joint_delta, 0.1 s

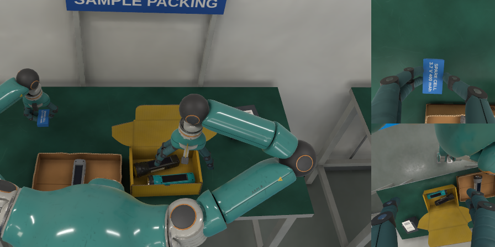R joints 109 84 -43 135 138 -106 -2, 226 -213 1181, 0 -1 -100, 1 100 -1, 126, tips 0 -75 146, 12 74 147, -12 74 147. L joints 61 58 -44 85 -109 85 -46, 555 308 868, 15 -4 -99, 17 -98 7, 35, tips 0 26 145, 12 -26 146, -12 -26 146. Torso joints 472. Base. Camera -477 -155 2250, 62 -4 -79, 8 -99 11

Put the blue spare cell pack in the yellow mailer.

L492501505595509515567485t500486496i500511497m500511497 B500500500
